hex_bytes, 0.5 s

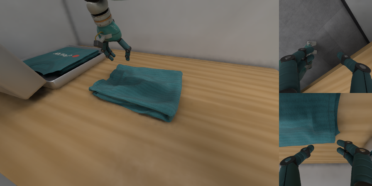R -91 165 452, 16 92 37, -94 3 34, 60, tips 0 -39 145, 12 38 147, -12 38 147. L -361 172 -68, -1 100 1, -42 -1 91, 61, tips 0 40 146, 12 -38 146, -12 -38 147. Base. Head -25 40. Camera 254, 0 64 77, 100 0 0

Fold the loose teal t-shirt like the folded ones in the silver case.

7E37767807D082D81085580080080080080080080080080080080080080080080084C800800800800800800800800800800800800800800
